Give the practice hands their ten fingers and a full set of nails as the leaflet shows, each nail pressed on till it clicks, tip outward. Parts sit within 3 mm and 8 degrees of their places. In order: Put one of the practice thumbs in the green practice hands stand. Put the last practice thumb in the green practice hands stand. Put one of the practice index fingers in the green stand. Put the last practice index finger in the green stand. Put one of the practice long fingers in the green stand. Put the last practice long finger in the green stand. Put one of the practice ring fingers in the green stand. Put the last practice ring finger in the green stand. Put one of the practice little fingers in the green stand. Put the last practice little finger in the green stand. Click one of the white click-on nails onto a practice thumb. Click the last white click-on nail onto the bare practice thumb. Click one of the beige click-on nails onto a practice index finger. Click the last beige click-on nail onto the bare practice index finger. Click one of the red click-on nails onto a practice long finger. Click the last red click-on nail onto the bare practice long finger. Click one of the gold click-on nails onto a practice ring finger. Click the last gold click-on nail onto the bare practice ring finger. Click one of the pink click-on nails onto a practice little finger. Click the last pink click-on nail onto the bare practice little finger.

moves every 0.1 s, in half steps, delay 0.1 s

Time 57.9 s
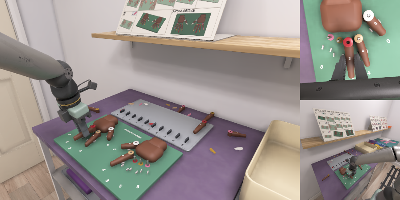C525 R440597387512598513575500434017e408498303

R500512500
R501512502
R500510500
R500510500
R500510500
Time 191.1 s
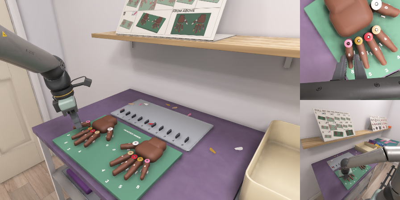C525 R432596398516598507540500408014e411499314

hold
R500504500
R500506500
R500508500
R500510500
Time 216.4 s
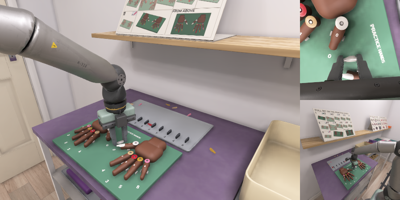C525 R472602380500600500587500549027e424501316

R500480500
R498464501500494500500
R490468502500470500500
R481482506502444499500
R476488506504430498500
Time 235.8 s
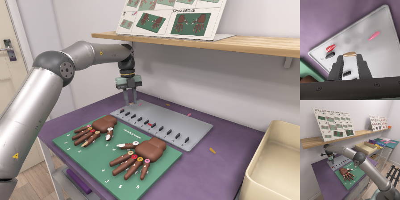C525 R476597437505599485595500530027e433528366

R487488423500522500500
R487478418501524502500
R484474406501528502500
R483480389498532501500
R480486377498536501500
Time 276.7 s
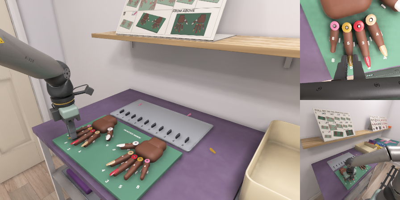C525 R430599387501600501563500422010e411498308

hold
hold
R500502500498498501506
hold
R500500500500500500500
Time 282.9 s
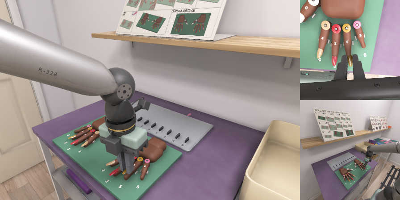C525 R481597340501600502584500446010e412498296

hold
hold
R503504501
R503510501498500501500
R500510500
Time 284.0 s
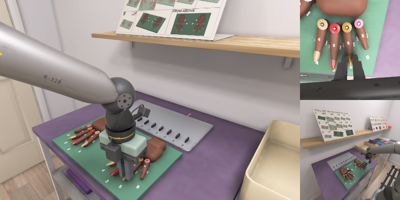C525 R481599341501600501584500446010e413498298

R500502500500500500506
hold
hold
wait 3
R500486500
R500462500
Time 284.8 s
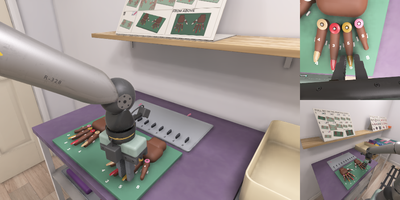C525 R481599341501600501584500446016e413498298

R514458520502502499500
R538472555502504499500
R558486584502504499503
R567496595503506497500
R569500598505506496496
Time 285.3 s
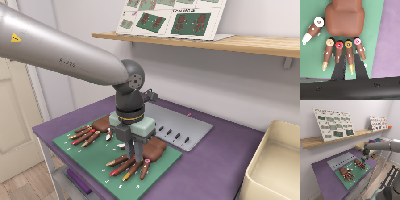C525 R492591357502600502582499443019e419499311

R569502600505506496500e545524596
R570500598505506496500e545532594
R571500599505506496500
R570502598506506495500
R569508598506506495500
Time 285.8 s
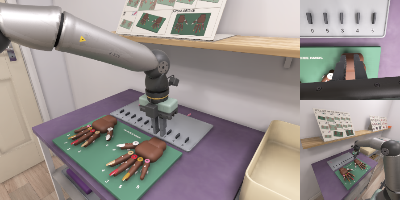C525 R510591382505600505579499439015e433509337

R568518597505506496500
R568530597505506496500
R569532594506506495500
R570522596507506497500
R569510594505506498500
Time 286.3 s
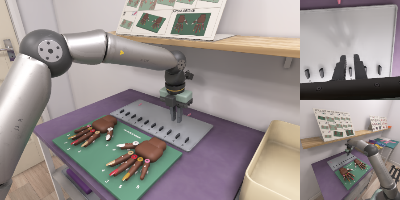C525 R528597408509599509576499434015e450527356

R562500584505506496500
R555494574505504496500
R543498557
R531504539504502498500
R515502519
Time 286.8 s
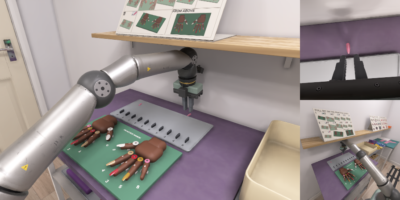C525 R542598428511599511573500432015e467553364

hold
hold
R500502500
R502518504
R502532505
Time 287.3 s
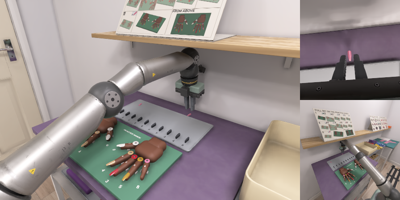C525 R543598430512598513573500431015e468555365

R502534505
R502522504
R503514501
R503506501
R500502500
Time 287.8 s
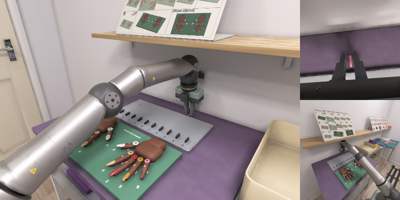C525 R544605431512599513573500431015e468556366

R500502500500500500492
hold
hold
hold
R500498500
R500478500
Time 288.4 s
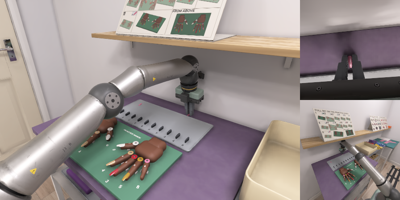C525 R544605431512599513573500431009e468556366

R499460498
R489468481500498500500
R479486463500494500500
R472490458500494500500e445416485
R474494457500494500500e451430485
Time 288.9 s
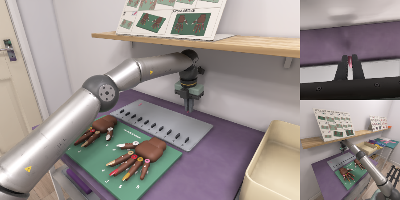C525 R541599426512598513575500433009e461543363

R473494455500494500500
R470494448500494500500
R464496439500492500500
R451486421500488500500
R444476405498486501500
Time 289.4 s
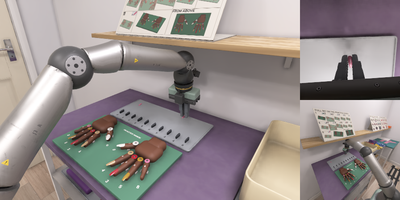C525 R530597408511598515580500440009e448523352

R437470395498486501500
R436476393500486500500
R435484391500486500500
R435494389498484501500
R435498389498484501500
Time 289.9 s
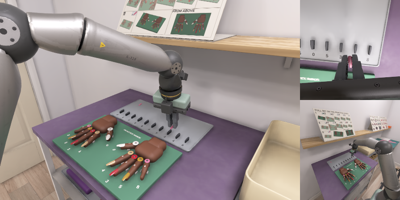C525 R513591378509598516588500452009e432505328

R435500389500486500500
R434500387500486500500
R435500391498486501500
R443502403499486503500
R455508419501488502500
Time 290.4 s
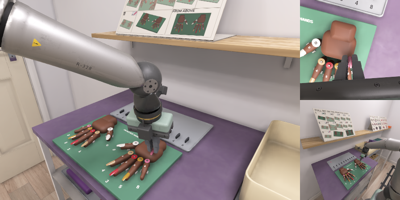C525 R497592351508598518593500463008e416498303

R472520449
R487530475498498501500
R497524493
hold
hold
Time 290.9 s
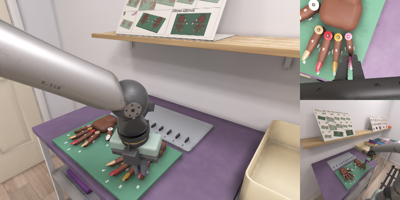C525 R491597341506598518595500468008e413498299

R500500500
hold
R500504500
R501508502
R501510502
R501508502
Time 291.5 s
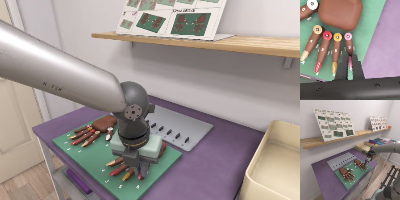C525 R491598341506598518595500468008e414498300

R502506499
R500506500
hold
R500502500
hold
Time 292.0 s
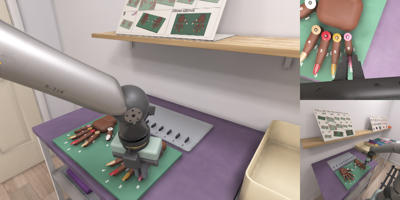C525 R491599341506598518595500467008e414498301

hold
hold
R500498500
R500494500
R500490500
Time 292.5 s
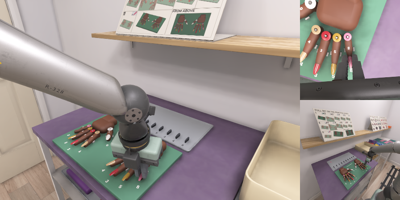C525 R491599341506598518595500467008e414498301

R501488502
hold
R500498500
hold
hold
R500504500
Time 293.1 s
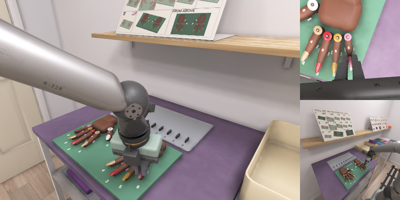C525 R491597341506598518595500468008e414498300

R500508500498500501500
R500508500
R500508500
R500508500
R500506500
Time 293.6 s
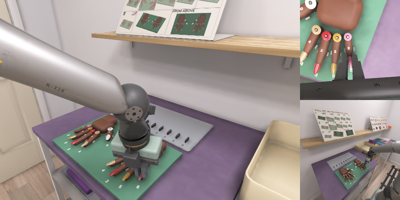C525 R491599341506598518595500468008e415498301

hold
hold
R500502500500500500506
hold
hold
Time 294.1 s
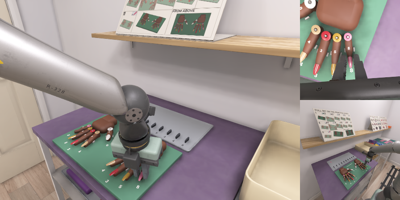C525 R491600341506598518595500467014e415498301

hold
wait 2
R500498500500500500505
R500490500495500502500
R499482498488500503500
R500484496479500507497
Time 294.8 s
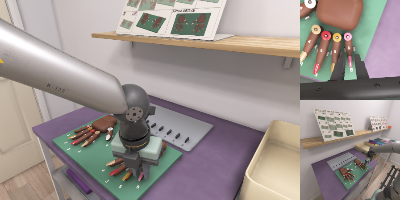C525 R491598341505599515595500468019e415498302

R499488492473500508500
R500494496481500506500
R499498498493500503500
hold
hold
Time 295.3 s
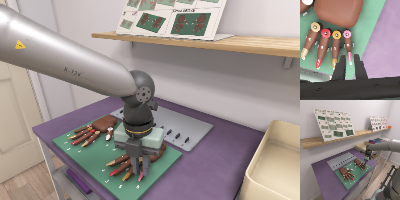C525 R491596340500600500595500468016e417498305

hold
hold
R501510502
R501518502500502500500
R501518502
R498512501
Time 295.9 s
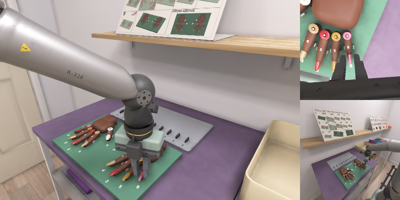C525 R491599341500600500594500467016e419499307

R500506500
hold
hold
R500500500500500500491
hold
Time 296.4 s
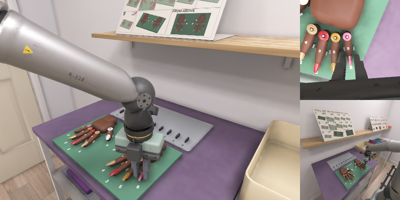C525 R491600341500600500594500467008e419499307

hold
hold
hold
R500498500500500500497
R500498500500500500505
R499498498
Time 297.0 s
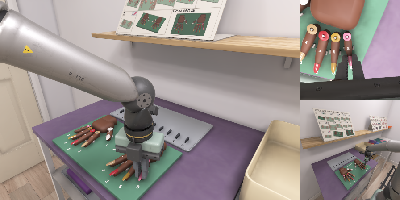C525 R491599341500600500594500467008e419499307

R499500498500498500500
R499502498
R500504500
hold
hold
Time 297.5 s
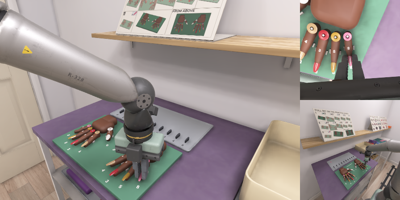C525 R491600340500600500595500468008e419499307

hold
R500500500500500500514
R500500500500500500506
hold
hold
R500494500
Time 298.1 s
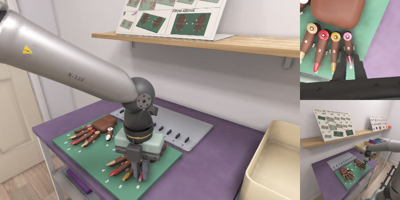C525 R491600340500600500595500468014e419499307

R500480500
R500476500
R500488500500500500505
R500498500
hold
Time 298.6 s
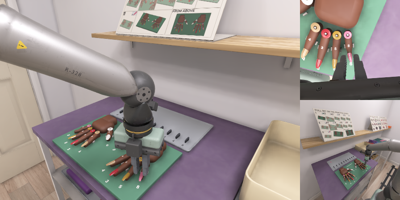C525 R491596340500600500595500468014e417498306

hold
R500500500500500500497
hold
hold
R500506500
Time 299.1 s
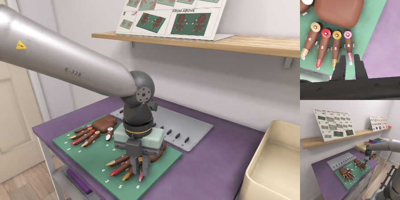C525 R491596340500600500595500468017e417498305

R500510500500500500483
R500508500
R500504500
R500504500
R500506500
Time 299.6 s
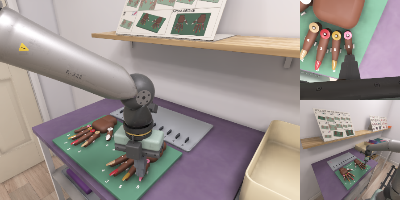C525 R491598340500600500595500468000e418499306

R500506500
R500504500
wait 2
R500498500
R500494500
R500494500
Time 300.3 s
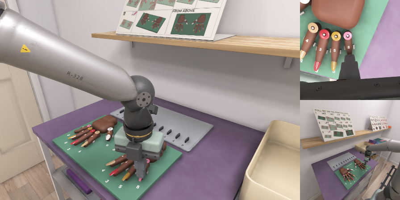C525 R491598340500600500595500468000e418499306

hold
hold
R500478500
R500458509
R500466559500502500500
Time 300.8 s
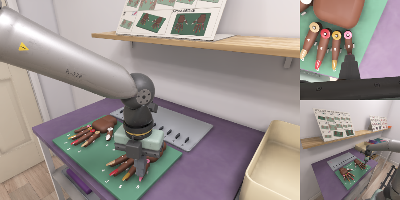C525 R491595341500600500595500468000e417498305

R499488610500506500515
R497500629500506500500
R497500624500506500500
R497500624500506500500e523518575
R497500624502506499500
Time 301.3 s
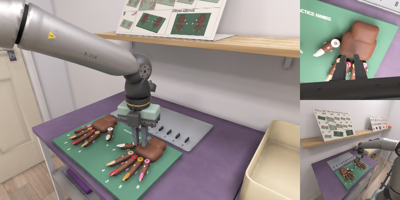C525 R490592370500600499593500463015e424501322

R496500622502504499500
R499502619500504500500
R498504622502506499500
R498508622502506499500
R498520617502506499500
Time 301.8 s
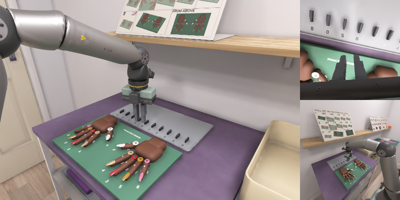C525 R489592408500600500591500458015e430511344

R497532615502504499500
R497530615500504500500
R499522610500506500500
R500514592
R498504573502504499500
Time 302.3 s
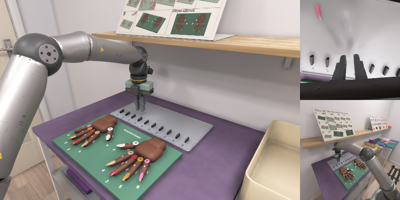C525 R488598436500600499589500454015e436528365

R499496575
R500494583502504499500
R501496574
R501494555501502502500
R501496530
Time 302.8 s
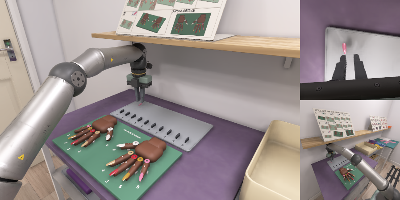C525 R487597456500600500587499451015e444551379

hold
hold
hold
hold
hold
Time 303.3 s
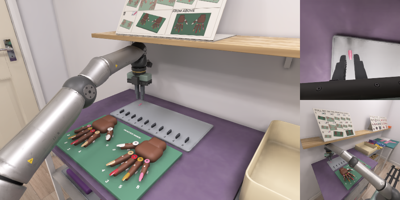C525 R488597458500600500587500451015e445555380

R500518500
R499534498
R499532498
R500522500
R498514501
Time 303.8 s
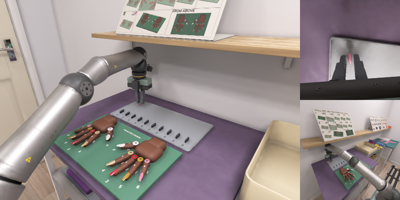C525 R488603458500600500587500451015e444552380

R498508501
R500502500
R502502499500500500492
hold
hold
